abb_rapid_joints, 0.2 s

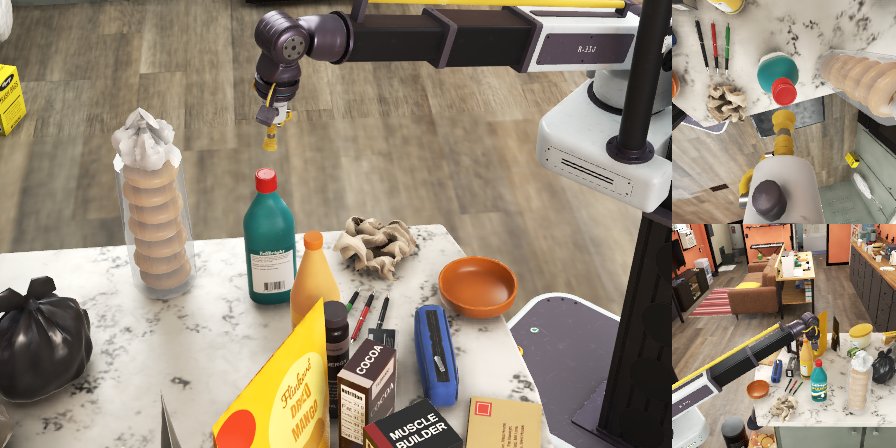R joints -71 107 168 173 0 -98 115, 309 773 318, 6 16 -99, 69 71 15, 40. Torso joints 684. Camera -714 1815 1349, 50 -59 -63, -77 -64 -1
MoveAbsJ [-71.5,107.3,167.6,173.0,-0.2,-97.8,115.4], vmax, fine, tool0;
g_MoveTo 40.0;
Set_torso [684.0];

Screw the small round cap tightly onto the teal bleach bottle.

MoveAbsJ [-71.5,109.1,144.6,149.9,-0.2,-89.4,115.4], vmax, fine, tool0;
